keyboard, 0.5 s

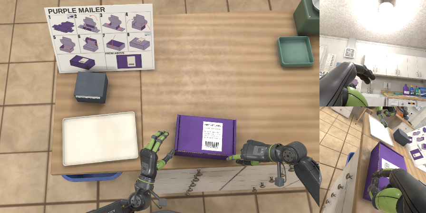R 328 1304 296, -4 100 -1, -95 -4 31, 0, tips 33 78 94, 29 110 121, 5 40 64, -10 38 59, -22 37 55. L 34 1208 337, 63 23 74, 33 78 -52, 73, tips 15 -3 125, 24 -91 126, 6 -90 126, -10 -40 66, -22 -39 60. Base. Camera 2286, 0 93 37, 100 0 0

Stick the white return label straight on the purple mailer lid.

R> d70 r81 w4 j1 index 0 -1 1
